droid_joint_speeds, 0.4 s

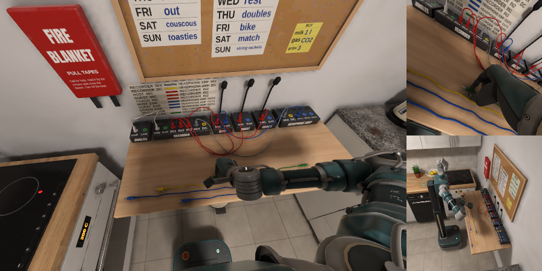R joints 57 61 -100 139 9 -69 98, 368 -102 953, 2 17 -98, 100 1 2, 1, tips 15 35 124, 16 56 125, 7 45 63, -10 41 57, -21 41 51. Torso joints 822. Base. Head -7 52. Camera 127 -14 1537, 62 -7 -78, -12 -99 0

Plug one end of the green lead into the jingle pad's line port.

[-0.05, -0.71, 0.01, -0.10, -0.07, -0.66, 0.26, 1.00, 0.000, 0.000, 0.000, 0.000, 0.000, 0.000, 0.000, 0.000, 0.000, -0.001, 0.003, -0.002, 0.000, 0.000, 0.000, -0.002, 0.000, 0.000, 0.000, 0.00, 0.00]
